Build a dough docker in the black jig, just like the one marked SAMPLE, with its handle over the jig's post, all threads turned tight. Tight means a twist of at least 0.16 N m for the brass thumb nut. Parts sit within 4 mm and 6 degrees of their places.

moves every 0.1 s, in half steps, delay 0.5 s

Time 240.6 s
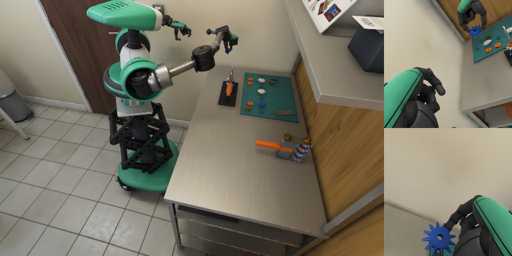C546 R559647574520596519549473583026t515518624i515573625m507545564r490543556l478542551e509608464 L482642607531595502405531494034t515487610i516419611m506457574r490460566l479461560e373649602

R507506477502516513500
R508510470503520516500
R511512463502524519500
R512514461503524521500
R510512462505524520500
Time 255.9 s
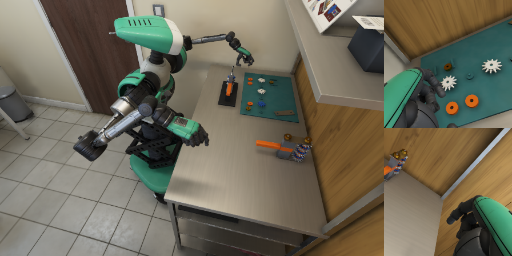C546 R501642365530595491591469472039t515510625i516584626m507544574r490540566l479539559e396653372 L590679570503596474400505507026t516482607i516425608m506456574r490460566l478461560e486648610

L506506504
hold
hold
hold
hold
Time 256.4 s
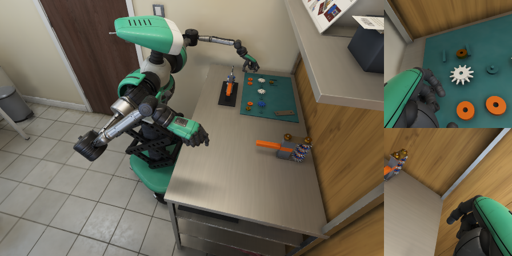C546 R501642365530595491591469472039t515510625i516584626m507544574r490540566l479539559e396653372 L602694577500595469400499499026t516482606i516424608m506456574r490460566l478461560e495639607

L499500498
L498500496
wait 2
L500498500
hold
L501506493
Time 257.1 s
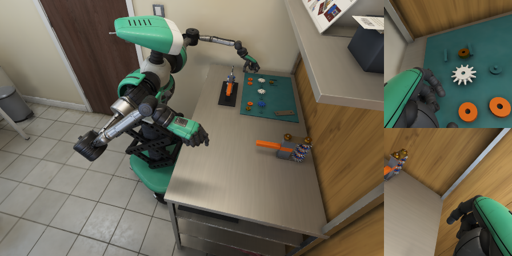C546 R501642365530595491591469472039t515510625i516584626m507544574r490540566l479539559e396653372 L603694577501595469400500498026t516482606i516424608m506456574r490460566l478461560e495639607

L501518484
L501530475
L501538470
L501538475
L500532487e508500494
L500522496e503504496
L499510498
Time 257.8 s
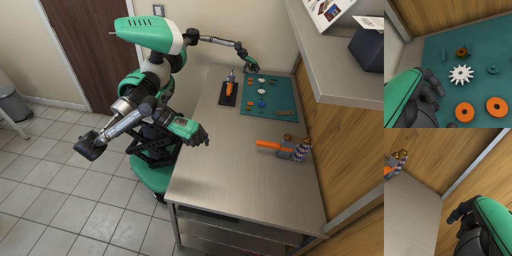C546 R501642365530595491591469472039t515510625i516584626m507544574r490540566l479539559e396653372 L603696575501595469400500498026t517482606i516424608m506456574r490460566l478461560e496638607

hold
hold
Lt500495500i500505500
hold
Li500505500
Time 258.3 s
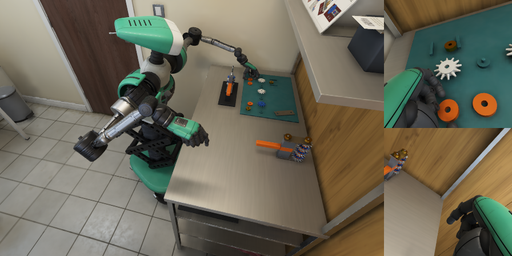C546 R501642365530595491591469472039t515510625i516584626m507544574r490540566l479539559e396653372 L603704570501595469400500498026t517482606i516424607m506456574r490460566l478461560e499637606

Li501505500
Li501505500
Lt500501500i501505500
Lt499504500i500505500
Lt500499500i500501500m500500499r500500499l500500499
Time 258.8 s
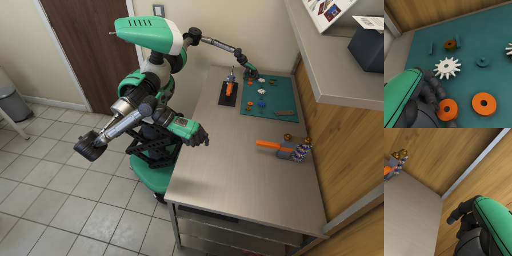C546 R501642365530595491591469472039t515510625i516584626m507544574r490540566l479539559e396653372 L603704570501595469400500498020t517478606i517429608m506456574r490460566l478461560e498637606

Lt500495499i500502499m500500497r500500497l501500497
Li500501499
Lt501495499i501504498m500500497r500500497l501499497
Lm500500497r500500497l501500497
Lm500500497r500500497
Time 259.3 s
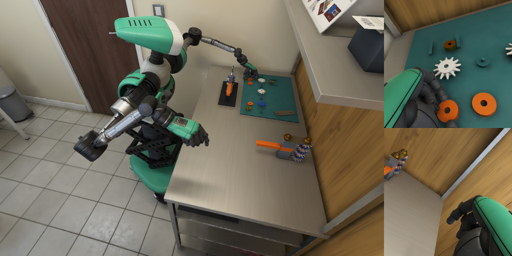C546 R501642365530595491591469472039t515510625i516584626m507544574r490540566l479539559e396653372 L603704570501595469400500498018t517479606i517435608m506456574r490460566l478461560e499637606

Lt499499499i500503499m500500497r500500497l500499498
Lr500499498
L496492500
L488478497t500499500r500499500
L471456492
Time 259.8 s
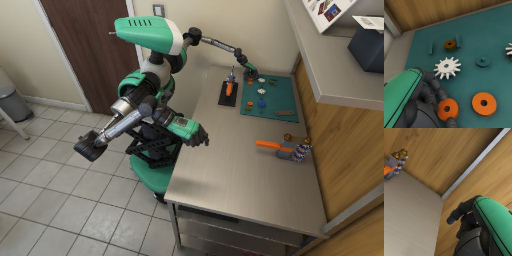C546 R501642365530595491591469472039t515510625i516584626m507544574r490540566l479539559e396653372 L603704570501595469400500498015t518475606i518433608m506456569r490460561l479461555e498637606

L450438484
L437424480e440548522
L430418479e443550514
L428414479501496502500t500498499i501504499l500500501e449544509
L428412479501490502500e464536504
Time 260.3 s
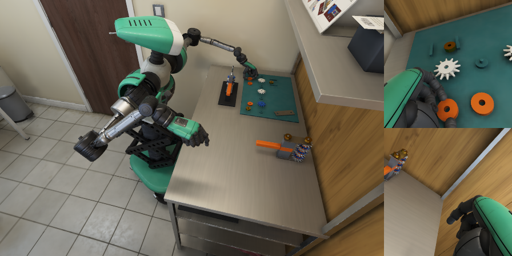C546 R501642365530595491591469472039t515510625i516584626m507544574r490540566l479539559e396653372 L600700570501595469400500498015t517475607i517433608m506456567r491459560l479460554e495640608

L430410480501484502500t500497498i501505498m500500499r499499499l500500499
L432412479502478504500
L434410479501472502500m500499498r500499498
L431424476499470503500l500499499
L436454478499476503500
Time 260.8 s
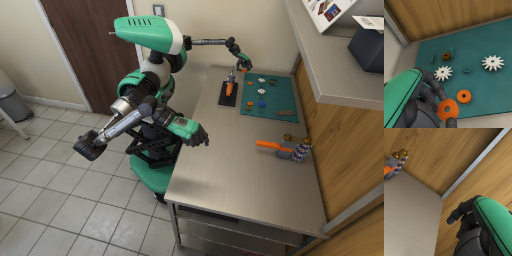C546 R501641365530595491591469472039t515510625i516584626m507544574r490540566l479539559e396653372 L583678564503595469400501494015t517475607i518433608m506456567r490459560l479460555e480652611

L449494482501488502500
L468516489
L485514496499500503500t499498499
Lt499499499i500504499l501501500
Lm500501501r500501501l501501501
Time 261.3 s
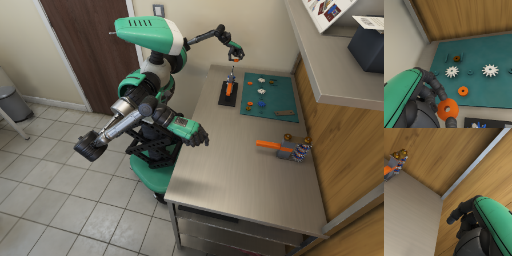C546 R501642365530595491591469472039t515510625i516584626m507544574r490540566l479539559e396653372 L566659558510595470404501471015t517475607i518433608m506455565r490458558l478459553e477656611

Lm500501502r500501502
Ll500500502
hold
L501500502
hold
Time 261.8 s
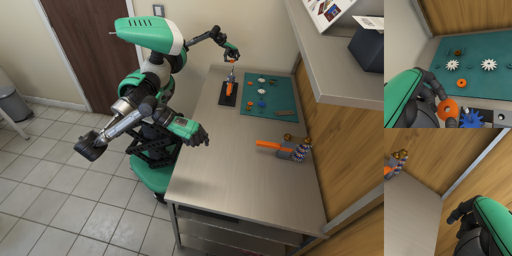C546 R501642365530595491591469472039t515510625i516584626m507544574r490540566l479539559e396653372 L562661557510595470405500469015t517475607i517433608m506456565r490458558l479459553e475658611

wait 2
L505502482498500501500
L508506467496500502500
L510508466496500500500
L507510477496500500500
L502512490
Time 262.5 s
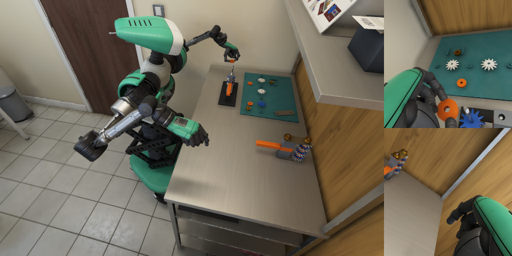C546 R501642365530595491591469472039t515510625i516584626m507544574r490540566l479539559e396653372 L562661557509595470405500470015t517475606i517433608m506456567r490459560l478459555e475658611

L501512497
L500514500
L500514500
L500510500
hold
